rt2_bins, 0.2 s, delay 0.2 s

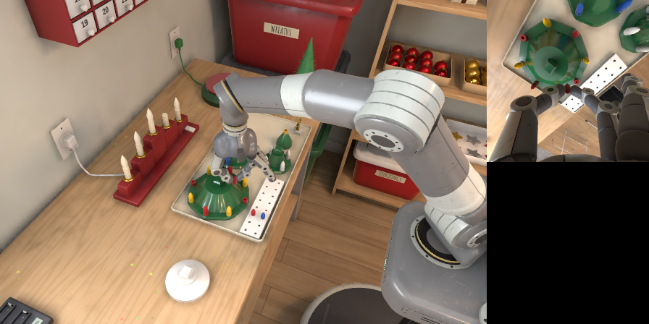R 599 -15 121, -1 0 -100, -77 -63 1, 6, tips 0 -16 175, 30 103 173, 0 13 177, -30 101 174. Camera 322 626 896, 26 -65 -72, -92 -40 3

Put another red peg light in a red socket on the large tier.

0 163 128 132 128 128 171 255 128 128 128 128 126 128 128 128 128 128 127 129
